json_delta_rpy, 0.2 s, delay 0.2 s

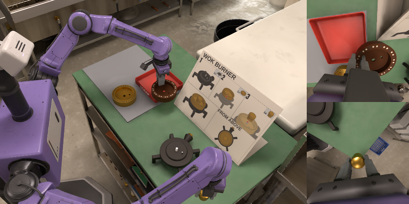R 631 -300 150, 1 0 -100, 95 -30 1, 39. L 576 281 107, 0 0 -100, 20 -98 0, 16. Base. Camera 408 -650 1056, 9 64 -76, 99 -14 0

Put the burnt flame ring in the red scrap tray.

{"right": {"grip": 0.00}, "left": {"position": {"x": 0.9, "y": 32.1, "z": -11.6}, "grip": 0.00}}
